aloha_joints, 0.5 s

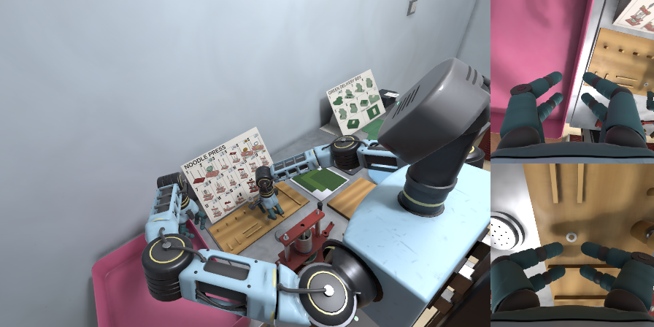R joints 77 -1 -101 52 -94 74 -125, 529 20 25, 0 0 -100, 100 -1 0, 20, tips 18 -18 109, 19 18 109, -19 18 109, -19 -17 109. L joints 105 47 -114 73 -77 80 -57, 564 330 175, 0 0 -100, 18 -98 0, 28, tips 18 22 131, 19 -22 131, -19 -23 131, -19 23 131. Torso joints 692. Base. Camera -33 374 832, 71 -36 -61, -56 -81 -17
[1.824, 0.823, -1.986, 1.274, -1.340, 1.401, -0.998, 0.25, 0.018, 0.022, 0.131, 0.019, -0.022, 0.131, -0.019, -0.023, 0.131, -0.019, 0.023, 0.131, 1.343, -0.022, -1.759, 0.903, -1.647, 1.288, -2.177, 0.18, 0.018, -0.018, 0.109, 0.019, 0.018, 0.109, -0.019, 0.018, 0.109, -0.019, -0.017, 0.109, 0.692, 0.000, 0.000, 0.000]

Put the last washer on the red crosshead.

[1.824, 0.823, -1.986, 1.273, -1.340, 1.401, -0.998, 0.26, 0.018, 0.022, 0.131, 0.019, -0.022, 0.131, -0.019, -0.022, 0.131, -0.019, 0.023, 0.131, 1.308, -0.042, -1.766, 0.852, -1.652, 1.258, -2.203, 0.18, 0.018, -0.019, 0.109, 0.019, 0.019, 0.109, -0.019, 0.018, 0.109, -0.019, -0.017, 0.109, 0.692, 0.000, 0.000, 0.000]
